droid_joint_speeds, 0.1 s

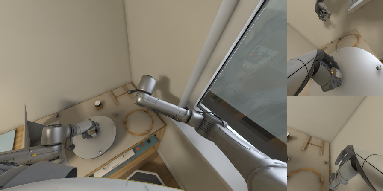R joints 47 13 -60 104 16 -91 63, 592 93 1083, 0 0 -100, 97 26 0, 17, tips 16 28 122, 18 74 123, 7 47 80, -11 43 71. L joints -18 81 -43 130 -2 -27 57, 343 361 964, 2 1 -100, -88 47 -1, 27, tips 15 -27 134, 27 -69 135, 6 -72 136, -12 -47 60. Torso joints 933. Base. Camera 132 15 1629, 65 9 -76, 14 -99 0

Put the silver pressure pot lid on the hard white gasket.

[0.00, 0.00, 0.00, 0.00, 0.00, 0.00, 0.00, 0.84, 0.000, 0.000, 0.000, 0.000, 0.000, 0.000, 0.000, 0.000, 0.000, 0.000, 0.000, 0.000, 0.00, 0.00, 0.00, 0.00, 0.00, 0.00, 0.00, 0.72, -0.004, 0.012, -0.007, 0.002, -0.017, 0.003, -0.001, -0.012, 0.005, 0.000, 0.000, 0.000, 0.000, 0.000, 0.000, 0.00]
